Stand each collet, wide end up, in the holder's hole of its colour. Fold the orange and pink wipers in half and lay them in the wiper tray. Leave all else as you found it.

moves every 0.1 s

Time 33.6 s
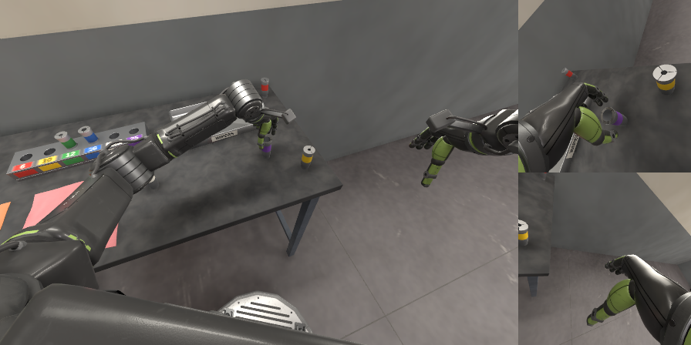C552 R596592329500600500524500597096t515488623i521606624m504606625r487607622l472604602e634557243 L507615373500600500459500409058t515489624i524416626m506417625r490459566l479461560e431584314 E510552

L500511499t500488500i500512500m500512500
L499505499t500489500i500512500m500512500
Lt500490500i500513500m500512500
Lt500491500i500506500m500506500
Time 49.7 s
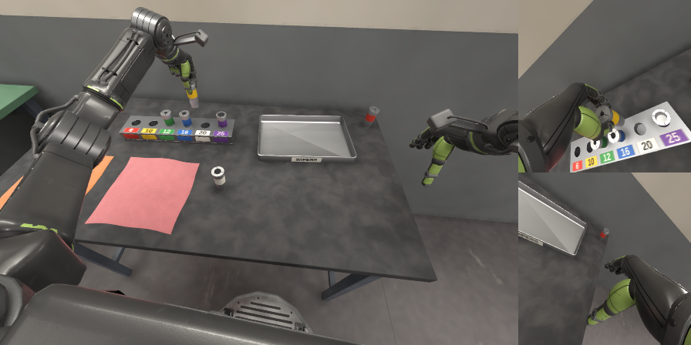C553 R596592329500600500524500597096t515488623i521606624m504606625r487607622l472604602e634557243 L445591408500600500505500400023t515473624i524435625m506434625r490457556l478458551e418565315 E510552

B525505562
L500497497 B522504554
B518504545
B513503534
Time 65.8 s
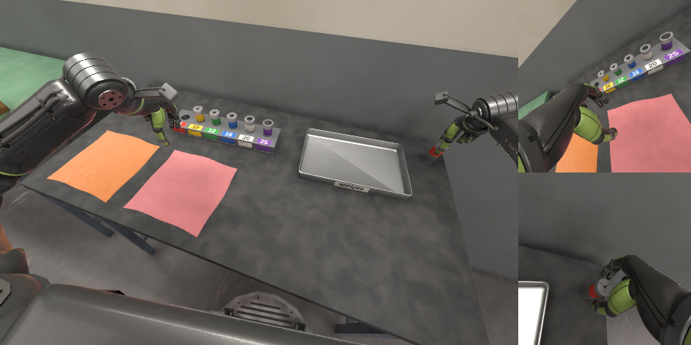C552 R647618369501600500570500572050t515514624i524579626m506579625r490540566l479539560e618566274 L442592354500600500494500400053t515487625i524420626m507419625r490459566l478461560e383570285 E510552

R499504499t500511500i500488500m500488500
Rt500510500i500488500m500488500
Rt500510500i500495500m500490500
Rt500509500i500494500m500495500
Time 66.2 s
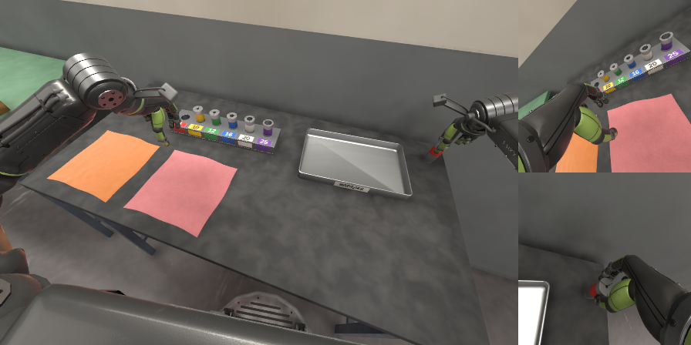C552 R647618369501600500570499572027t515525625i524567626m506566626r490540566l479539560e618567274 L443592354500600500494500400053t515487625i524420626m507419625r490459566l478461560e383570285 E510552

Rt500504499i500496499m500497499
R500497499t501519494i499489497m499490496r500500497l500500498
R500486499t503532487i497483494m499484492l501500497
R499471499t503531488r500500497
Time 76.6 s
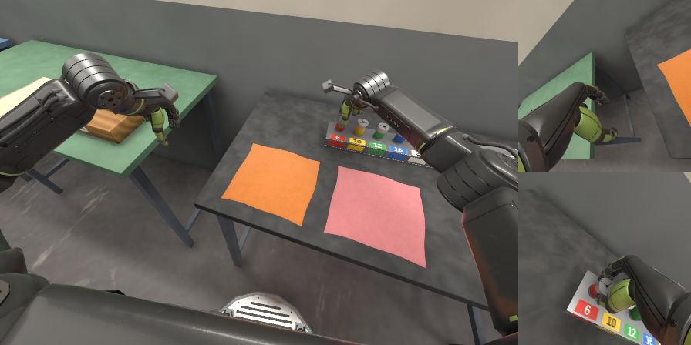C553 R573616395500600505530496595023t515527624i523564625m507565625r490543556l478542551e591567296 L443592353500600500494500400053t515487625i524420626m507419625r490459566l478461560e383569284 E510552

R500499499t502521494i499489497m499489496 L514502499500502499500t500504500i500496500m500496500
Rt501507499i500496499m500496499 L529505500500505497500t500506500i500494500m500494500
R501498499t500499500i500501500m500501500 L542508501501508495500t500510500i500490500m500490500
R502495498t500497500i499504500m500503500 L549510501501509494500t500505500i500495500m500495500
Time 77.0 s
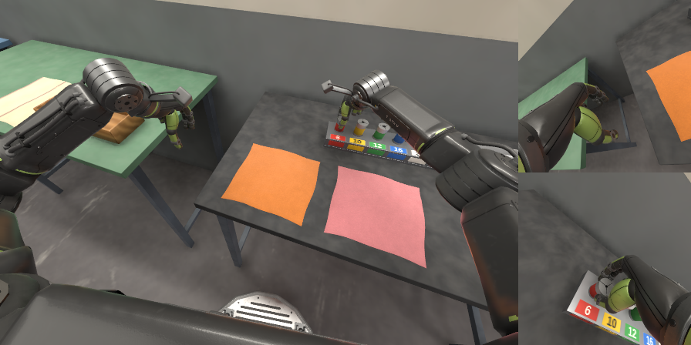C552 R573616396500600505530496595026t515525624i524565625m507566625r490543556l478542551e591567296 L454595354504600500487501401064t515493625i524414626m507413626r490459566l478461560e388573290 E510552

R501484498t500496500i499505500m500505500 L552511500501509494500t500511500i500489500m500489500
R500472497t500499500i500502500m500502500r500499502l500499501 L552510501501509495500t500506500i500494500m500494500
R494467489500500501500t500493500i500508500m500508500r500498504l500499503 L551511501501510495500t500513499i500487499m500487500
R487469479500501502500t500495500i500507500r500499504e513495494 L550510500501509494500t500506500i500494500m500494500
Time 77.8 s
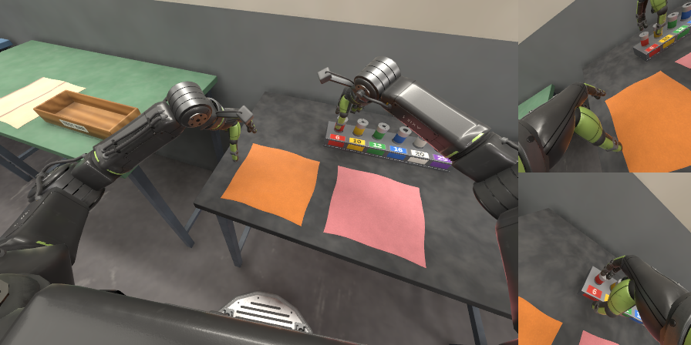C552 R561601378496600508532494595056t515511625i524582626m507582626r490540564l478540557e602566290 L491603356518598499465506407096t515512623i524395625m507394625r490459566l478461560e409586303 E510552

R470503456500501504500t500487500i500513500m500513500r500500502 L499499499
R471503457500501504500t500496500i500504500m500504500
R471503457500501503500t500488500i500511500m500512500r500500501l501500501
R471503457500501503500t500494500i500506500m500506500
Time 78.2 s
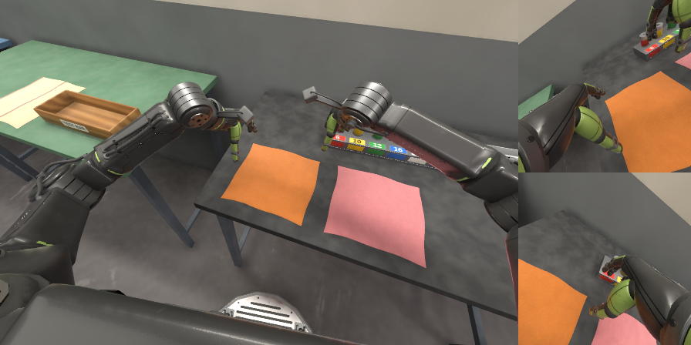C552 R549602360491599510534494594078t515500625i524594626m507593626r490540566l478540558e606569286 L491603356518598500465506407096t515512623i524394624m507394625r490459566l478461560e409586303 E510552

R471503457501501503500t500489499i500507500m500511500e497513498
R472503458501501503500i500506499l500499501
R476502464500500503500t500493498i500507498m500507499
R482502473500500502500t500497499
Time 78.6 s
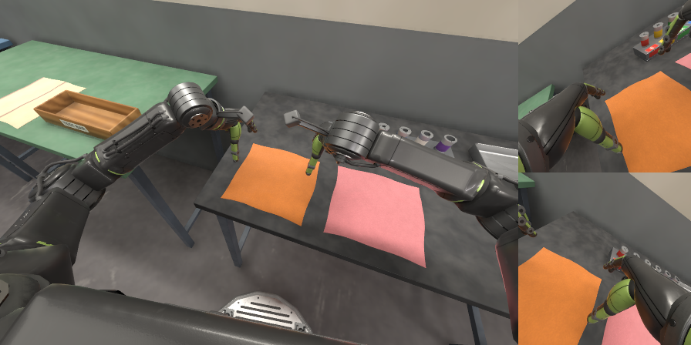C552 R537603343487598512535493593096t515490624i524603625m507604626r490540566l479539559e605574286 L491603356518598500465506407096t515512623i524394624m507394625r490459566l478461560e409586303 E510552

R490501485
hold
hold
R500499499
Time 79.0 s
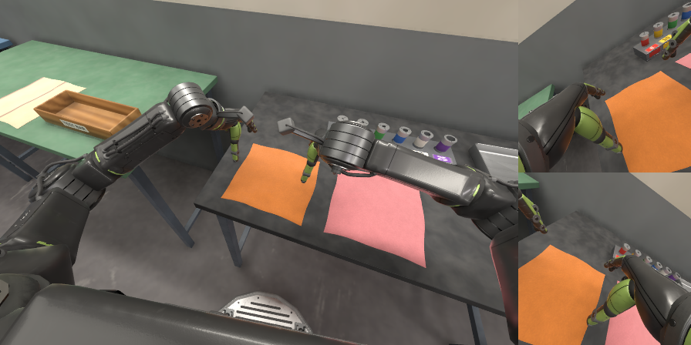C552 R535603339486598512535493593096t515488623i524606624m507606625r490540566l479539560e604574286 L491603356518598500465506407096t515512623i524394624m507394625r490459566l478461560e409586303 E510552

R500499498500500501500
hold
L501498498
hold
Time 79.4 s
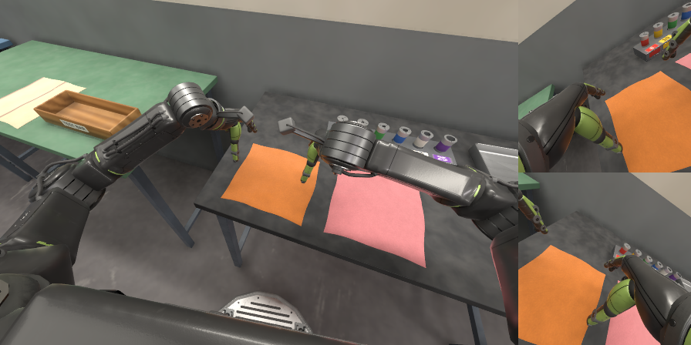C552 R534603339485598512535494593096t515488623i524606624m507606625r490540566l479539560e604574286 L491603356518598500465506407096t515512623i524394624m507394625r490459566l478461560e409586303 E510552

L501499498
hold
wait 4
Li498500500m499510500
Li495500500m498539491
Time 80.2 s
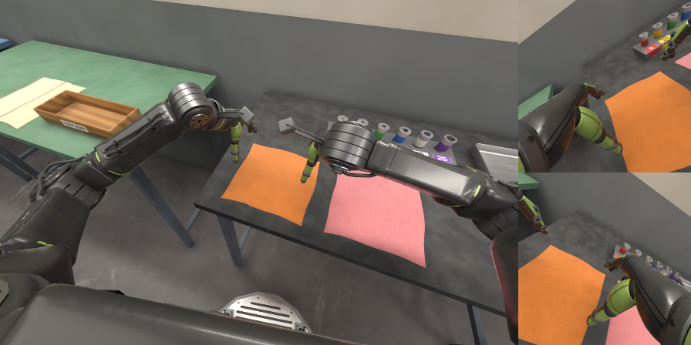C552 R535603339485598512535494593096t515488623i524606624m507606625r490540566l479539560e604575286 L491603355518598500465506407096t515512623i524394624m507396626r490459566l478461560e409586303 E510552

Li493500499m499557468
Li493500499m500548452
Lm502524460
hold
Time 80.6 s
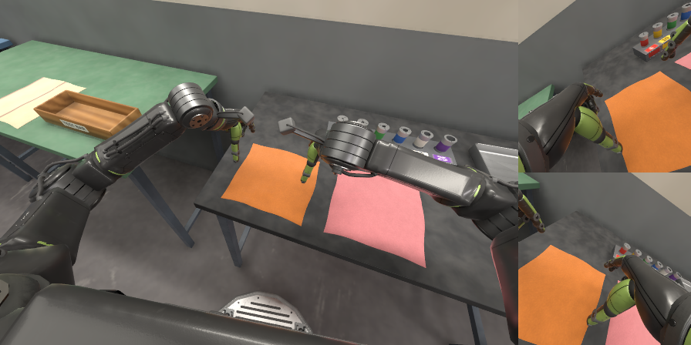C552 R535603339485598512535494593096t515488623i524606624m507606625r490540566l478539560e604575286 L491603355518598500465506407072t515512623i516394623m506455581r490459566l478461560e409586303 E510552

Lm500501493
hold
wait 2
Ri499500500m499498501
Ri496500500m498481498
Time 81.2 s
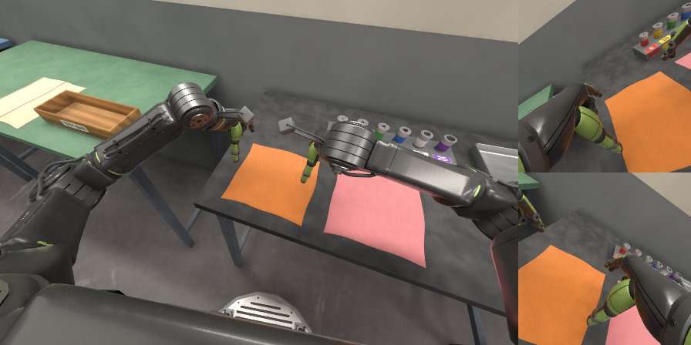C552 R535603339485598512535494593096t515488623i523606624m506605625r490540566l479539560e604574286 L491603356518598500465506407072t515512623i515394623m506456574r490459566l478461560e409586303 E510552

Ri494500500m498453483
Ri493499500m500443459
Ri495499500m501459454
Rm502484467
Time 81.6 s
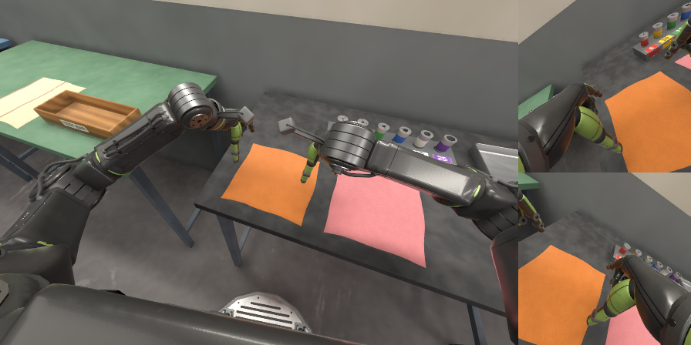C552 R535603339485598512535494593072t515488623i516606624m506545583r490540566l479539560e604575286 L491603356518598500465506407072t515512623i515394623m506456574r490459566l478461560e409586303 E510552

Rm501497486
hold
hold
Rm500500499
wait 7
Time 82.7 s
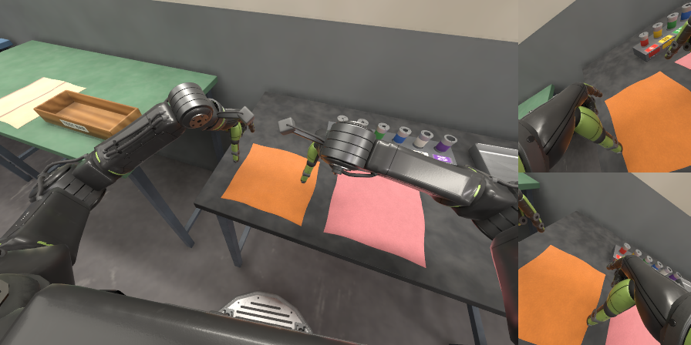C552 R535603339485598512535494593072t515488623i515606624m506544574r490540566l479539560e604575286 L491603356518598500465506407072t515512623i515394623m506456574r490459566l478461560e409586303 E510552

R500509498t500516502i500489502 L501509498t500489501i500519502
R501521497 L501521496t500488501
R502532496500499500500t500514501i500487501 L501532494500499500500t500487501i500516501
R502537495t500509500i500489500 L501537493t500488500i500511500e495514487
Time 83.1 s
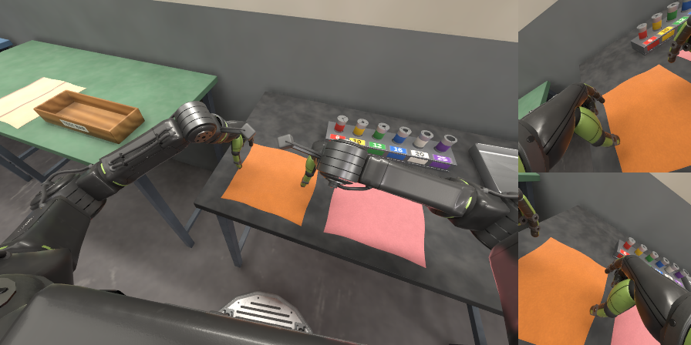C552 R535614338486598512535494594049t515504625i515592626m506544574r490540566l479539560e605578283 L492614354518598499465506406049t515499624i515413625m506456574r490459566l478461560e408590300 E510552

R501536495500499500500t500509499i500490499 L501536494t500487500i500506500e496512488
R501531496t500504500i500490500 L500531496500499500500t500493500i500501500
R501526498t500503500i500496500 L500525498t501490500i501511499m500500499r500500499l501500499
R500521499t500503500i500496500 L500521499t500497500i500502500m501500500r500501500l501500500
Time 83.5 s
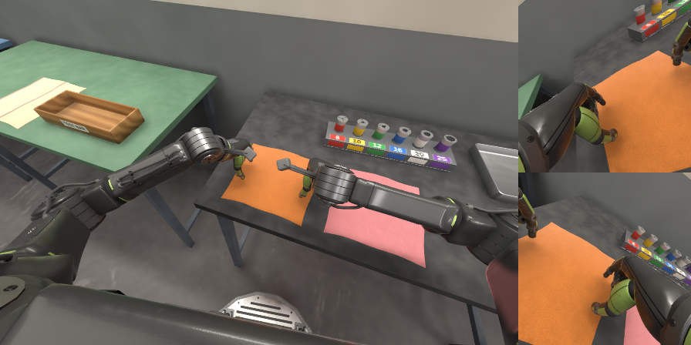C552 R535628337486598511534494594038t515510625i515582626m506544574r490540566l479539560e606585279 L492628353518598499466506406033t516487624i515423625m506456574r490459566l479461559e407595295 E510552

R500515499t501515499i501487499m500500498r500500498l500501498 L500515499t501490499i501511499m500500499r500500499l501500499
R500510499t500499500i500499500m499500500r500501500l501500500 L501510499t499501500i499496501m500500501r500500501l500500501
R500504499t500512499i500489499m500500499r500500499l501500499
Rt499495500i499506500m500500501r500500501l500500501 L500500499
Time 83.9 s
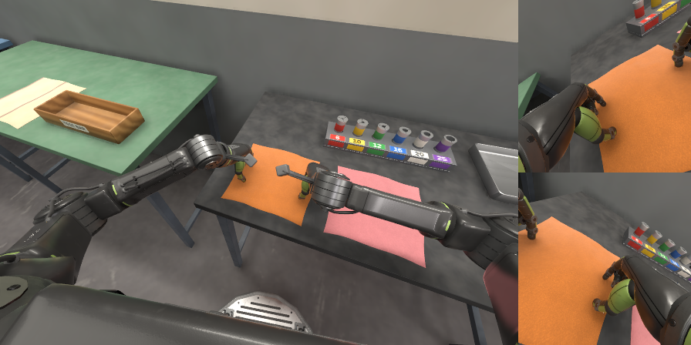C552 R535632337485598511534494594025t515518624i516573625m506544573r490540565l479539559e605587278 L492632353518598499466506406032t515486624i515421626m506456574r490460567l479461560e408597294 E510552

Lt500502500i500498500
Rt500492500l500500501 Lr500500499
Rt500496500
hold
R500500499 L500500499
R500501499 L500501499
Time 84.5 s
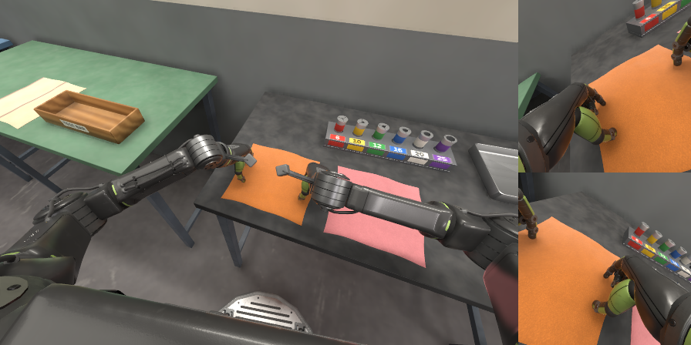C552 R535632337485598512534494594034t515513624i515580625m506544574r490540566l479539560e605587278 L492632353518598500466506406034t515487624i515420626m506456575r490460566l479461560e408597294 E510552

L500501499
R500502499
hold
hold
R501502500 L501501500
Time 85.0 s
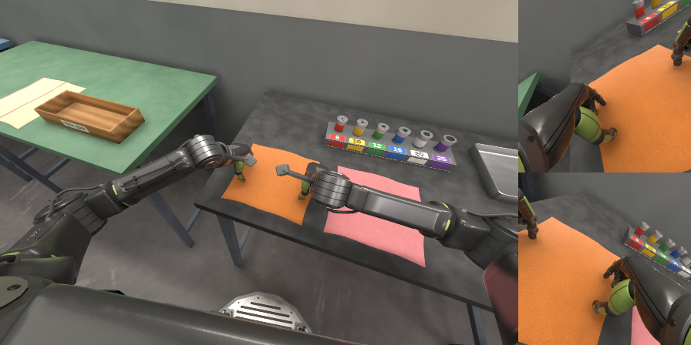C552 R535632338485598511534494594034t515513624i515580625m506544574r490540566l479539560e605587279 L492632353518598499466506406034t515487624i515420626m506456575r490460566l479461560e408597294 E510552

R501501501 L501501501
R502501502 L501501502
R502501502t501500500 L501501502
R502502503 L502501502t500497500
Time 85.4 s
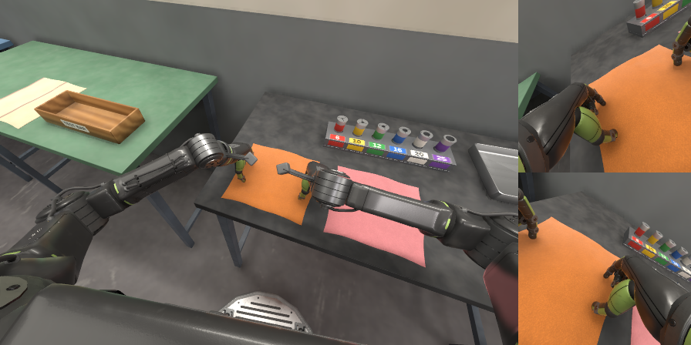C552 R535632339485598511534494594037t515510624i515580625m506544574r490540566l479539560e605587279 L492632354518598499466505406037t515490624i515420626m506456575r490460566l479461560e408597295 E510552

R502502503t501503500 L502501503
R502501503 L502501504t500495500
R502501504t501506500 L502501504t500493500
R502501505t500507500 L502501504t500492500
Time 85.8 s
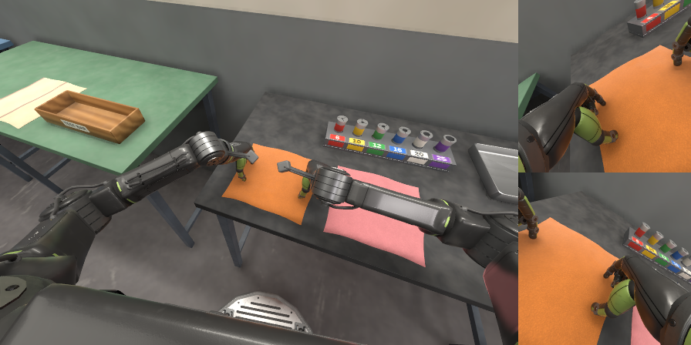C552 R536632340485598511534495594038t515509624i515580625m506544574r490540566l479539560e605586280 L493632356518598499466505406038t515491624i515420626m506456575r490460566l479461560e409597296 E510552

R503501505t500508500 L502501504t500491500
R503501505t500509500 L502501505t500491500
R504501505 L503501505t500491500
R504501506t500508500 L503501506t499491500
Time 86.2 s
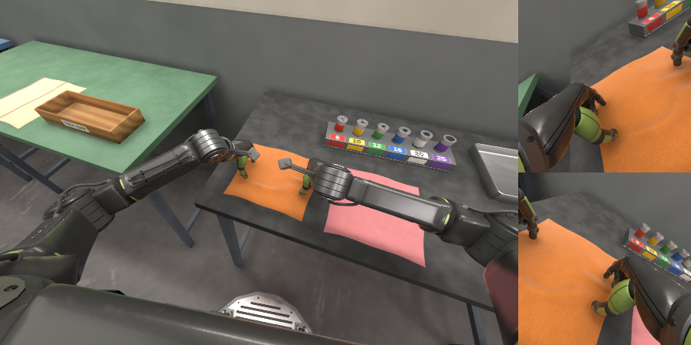C552 R537632342485598511534495594034t516512624i515580625m506544574r490540566l479539560e605586280 L494632358518598499466505406035t515489625i515420626m506456575r490460566l479461560e411597297 E510552

R504501507t499507500 L503501507t499491500
R504501507t499507500 L503501507
R504501507t499508500i500495500 L503501507t500496500i500505500
R503501506t499504499i500497500 L503501507t501485498i502515498m500500498r500500499l500500499
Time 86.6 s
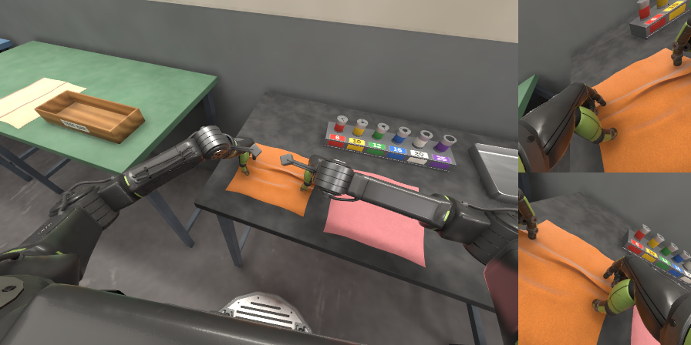C552 R538632345485598511534495594030t516515625i515578625m506544574r490540566l479539560e605585280 L495632361518598499466505406033t515487625i515423626m506456575r490460566l479461560e413597298 E510552

R503501505501500499500t500514498i501486499m500500498r500500498l500500498 L502501505502500499500t502470493i503529492m500500497r500500497l501500497
Rt502527494i503476495m500500497r500500497 L502501503t503457486i505538485m500500497
R501501501502500499500t502531492i503473492m500500497r500500497l501500497 Lt503465487i504530487m500500497r500500497
R501499500t503530489i504472489m500500497r500500497l501501497 L501498500502500500500i503519492m500500497r500500497l501500497
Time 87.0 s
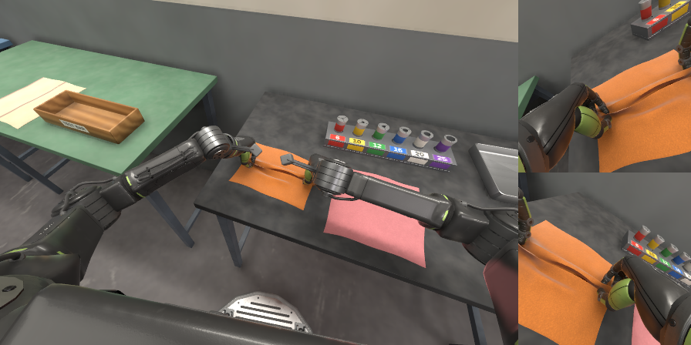C552 R538633346486598512534493594000t517539620i517554620m506544571r490540563l479539557e605585280 L495633362519598500466507406000t516462620i518447620m506456571r490460563l479461557e413597298 E510552

R500498500502500500500t502524490i503478490m500500497r500500497 L500497499503500499500t503477490i503520491m500500497
R500498500503500499500m500500497r500500497l501500498 L500498499t503475488i504522489m500500497r500500497
Rt503525489i505478489m500500497r500500497l500500498 L500498500502500499500t503473487i504523488m500500497r500499497l500500498
R500498500501500500500t503526487i504476487m500500497l500500498 Lt504472486i505525487m500500497l500500498
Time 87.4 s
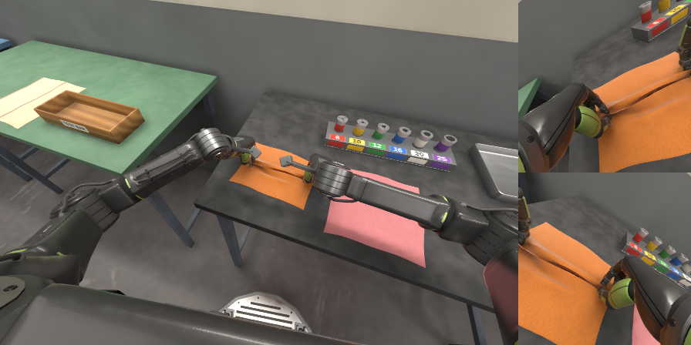C552 R539632347487598515534490594000t516540621i517554622m506544567r490540560l479540554e605585280 L495632362520598504466510406000t516462621i517447622m506456567r490460559l479461554e413598297 E510552

Rt503527486i505474486m500500497r500501497l500500498 L500498500t504471486m500500497r500499497l500500498
R501498499t504528486i506473486m500500497l500501498 Lt504470485i505527485m500500497l500499498
Ri506473485 Lt504469485m500499498r500499498
Rt504530484i506472484m500501498r499501498 Lt504468484i506528484m500499498
Rt504531484i506472484l500501499 Lt504468484r500499499l500499499
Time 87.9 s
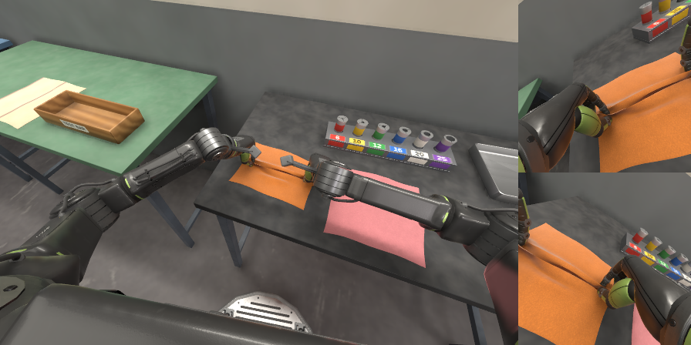C552 R539632347487598515534490594000t516540622i517553623m506544564r490541557l478541552e605585280 L495632362520598504466510406000t516462622i517448623m506455563r490458556l479460552e413597297 E510552

Rt504530485i506473485r500501499 Lt503470486i505526486r499499499
Rt503529486i505474486r500502499 Lt503472487i505524487
R500499500t503527487i505475487 Lt503474489i504522489l500499500
Rt503525489i505477489 L500500499t503476490i504520490r500499500
Rt502522490i504480490 Lt502479492i503518492
R500500499t502520492i504482492 Lt502482493i503516493
Rt501517494i503485494 Lt501484495i502513495
Rt501514495i502488495 Lt501486495i502511496
Rt501513496i502490496 Lt501487496i502509497
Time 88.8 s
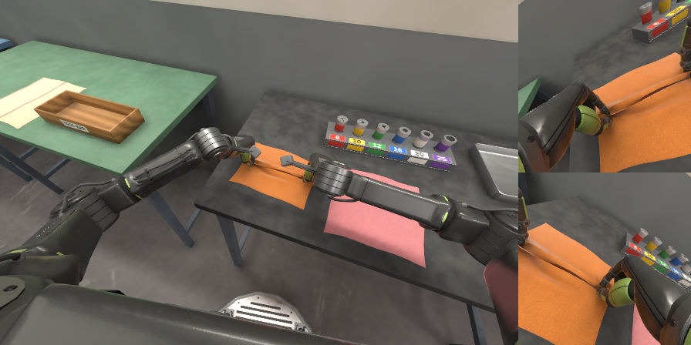C552 R539632347487598515534490594000t516539624i517553624m506545563r490543556l478542551e605585280 L495632363520598504466511406000t515463624i517448624m506455563r490457556l478458551e413597297 E510552

Rt500511497i500491497 Lt501489496
Rt500509497i501493498 Lt501491497i501507498
R500499499t500508497i501494498 Li500506498
R500498499 Lt500492498i500505498
Rt500508498 L500499499
R500498500t500507498i501495498
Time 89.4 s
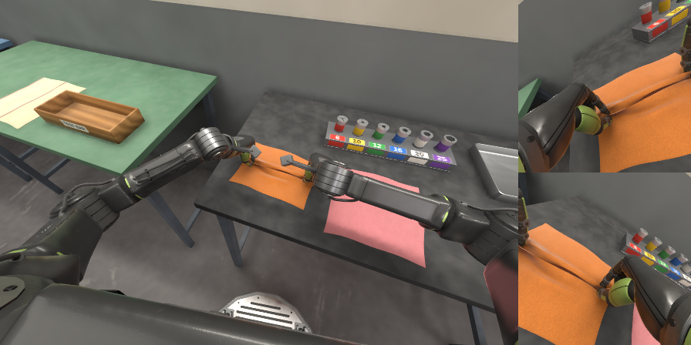C552 R539632347487598515534490594000t516539624i517553624m506545563r490543556l478542551e605585280 L495632362520598504466510406000t515462624i517447625m506455563r490457556l478458551e413597297 E510552

L500498499t501493498i501505498
R500497499 L500497499m500500501
R500493499r500500501 L500493500
R500488499m500500501 L500488499r500500501
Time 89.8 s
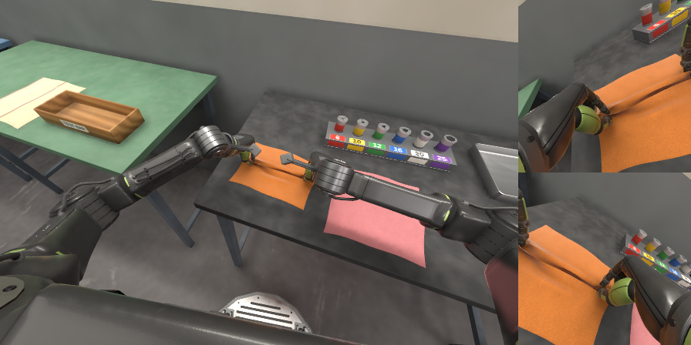C552 R538630347487598515534490594000t516539624i517553624m506545563r490543556l478542551e605585280 L495630363520598504466510406000t515462624i517447625m506455563r490457556l478458551e413597297 E510552

R500481499t500506498i500495499l500500501 L500481499l501501501
R500474499 L500475499t501494498
R500473499e501492504 L501473499
R501475499t500507498i501495498 L500475499
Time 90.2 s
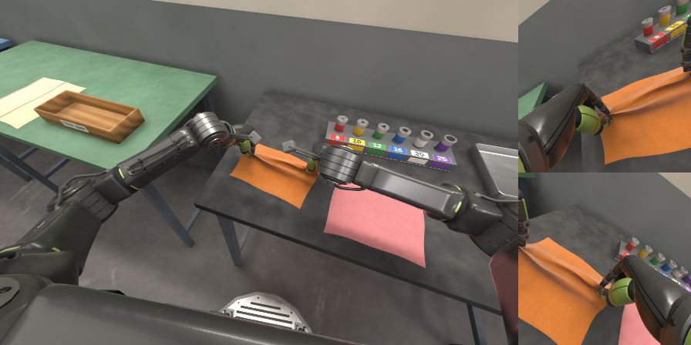C552 R539620347487598515534490594000t516539624i516553625m506545564r490543557l478542552e606581281 L495620363520598504466511406000t515462624i517447625m506455564r490457557l478459552e413594300 E510552

R500484499 L500483499m500500501
Rr500499500
R500499499
hold
hold
